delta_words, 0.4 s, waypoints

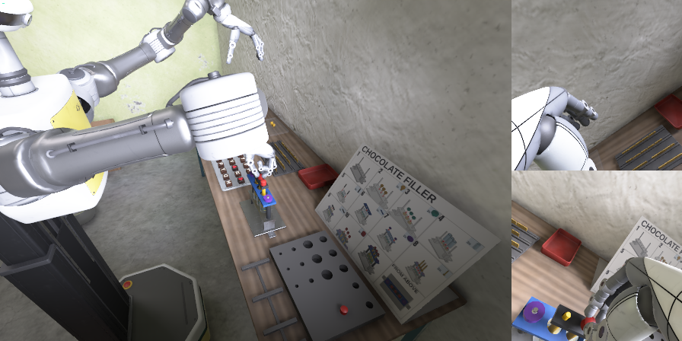R -5 499 650, -2 100 0, 98 2 21, 4, tips 17 40 133, 26 61 135, 7 60 135, -11 43 68. L -49 225 990, 0 100 0, -94 0 -33, 104, tips 9 10 133, 25 -112 135, 6 -113 135, -11 -113 131. Base. Camera 697, -2 60 80, 100 4 0

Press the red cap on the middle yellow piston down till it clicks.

R down 7 near 1 tipnear 1 close 4t500506498i499497499m500497499r500501499 L right 3 down 1 tipaway 0 B500500500
